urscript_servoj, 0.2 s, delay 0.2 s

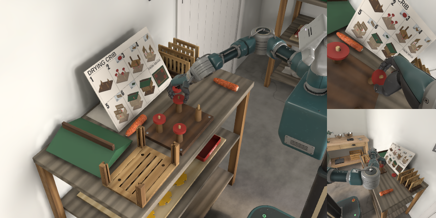R joints 85 28 -89 102 50 -80 76, 585 7 916, 0 0 -100, 100 1 0, 45, tips 15 16 124, 24 76 125, 6 77 125, -10 43 56, -22 41 51. Torso joints 642. Base. Camera -125 1113 2063, 43 -60 -68, -82 -57 -2
servoj([1.4812, 0.4939, -1.5478, 1.7768, 0.8639, -1.3910, 1.3315])
rq_move(135)
set_thumb([0.015, 0.016, 0.124])
set_index([0.024, 0.076, 0.125])
set_middle([0.006, 0.077, 0.125])
set_ring([-0.010, 0.043, 0.056])
set_little([-0.022, 0.041, 0.051])
set_torso([0.642])
set_base([0.000, 0.000, 0.0000])

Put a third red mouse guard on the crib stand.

servoj([1.4963, 0.4948, -1.5556, 1.7770, 0.8769, -1.3883, 1.3334])
rq_move(123)
set_thumb([0.015, 0.014, 0.124])
set_index([0.024, 0.079, 0.125])
set_middle([0.006, 0.080, 0.125])
set_little([-0.021, 0.041, 0.051])
set_torso([0.644])
